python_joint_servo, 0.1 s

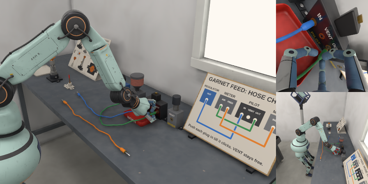R joints 19 42 110 -39 -32 81, 614 -132 890, 76 8 -64, 40 -83 38, 18, tips 0 -20 133, 8 4 125, -18 11 133. Torso joints 291. Base. Camera -89 -1036 1533, 51 75 -42, 83 -56 0
arm.servo_j([0.325, 0.730, 1.917, -0.687, -0.565, 1.410])
arm.gripper.move(0.018)
arm.move_thumb(0.000, -0.020, 0.133)
arm.move_index(0.008, 0.004, 0.125)
arm.move_middle(-0.018, 0.011, 0.133)
torso.move(0.291)
base.move(0.000, 0.000, 0.000)

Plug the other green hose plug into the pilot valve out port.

arm.servo_j([0.338, 0.761, 1.961, -0.584, -0.720, 1.290])
arm.gripper.move(0.028)
arm.move_thumb(0.000, -0.022, 0.133)
arm.move_index(0.020, 0.012, 0.133)
